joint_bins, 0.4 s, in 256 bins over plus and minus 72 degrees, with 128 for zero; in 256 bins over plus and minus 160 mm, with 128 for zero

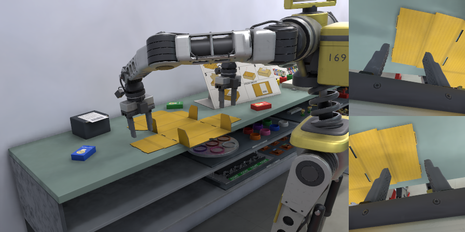R joints 53 40 -63 109 65 -96 76, 405 -144 64, 2 7 -100, -26 -96 -7, 60. L joints 93 43 -114 75 102 -68 14, 518 279 65, -2 -7 -100, -26 -96 7, 60. Torso joints 466. Base. Camera -286 1100 487, 59 -74 -31, -80 -60 -7

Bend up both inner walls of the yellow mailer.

126 127 127 126 125 131 127 139 124 127 128 125 127 131 127 138 128 128 128 128
